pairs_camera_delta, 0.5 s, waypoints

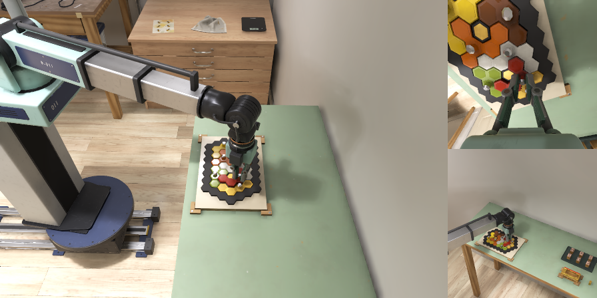R 46 75 907, 0 69 72, 92 29 -28, 13. Base. Camera 1606, 0 -70 -72

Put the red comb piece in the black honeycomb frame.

position x=+0 y=+6 z=+6 grip=+19 | base forward=+0 left=+0 turn_left=+0.0
